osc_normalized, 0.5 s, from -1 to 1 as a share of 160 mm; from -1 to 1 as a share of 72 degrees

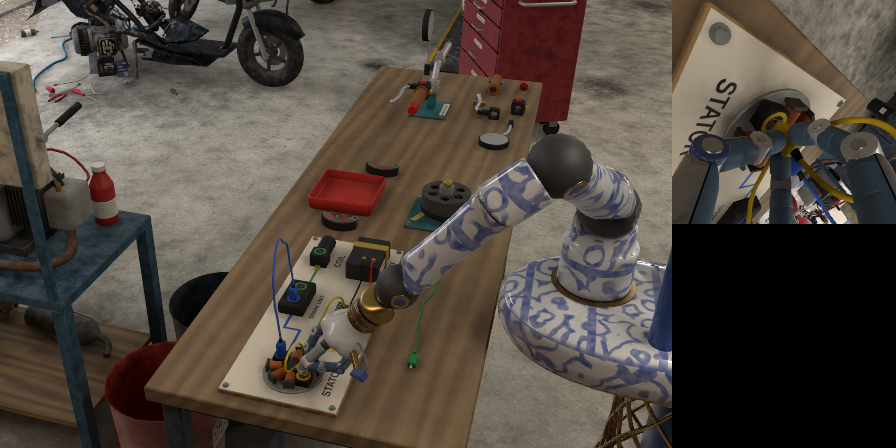R 543 314 904, 62 4 -78, 78 8 62, 8, tips 0 -7 142, 13 5 145, -13 4 144. Base. Camera 189 1355 1857, 24 -82 -51, -96 -28 0

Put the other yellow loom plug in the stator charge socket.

[0.003, 0.000, 0.038, -0.002, 0.013, 0.000, 0.89, 0.006, -0.014, 0.002, 0.192, 0.038, 0.120, -0.205, 0.056, 0.145, 0.000, 0.000, 0.000]
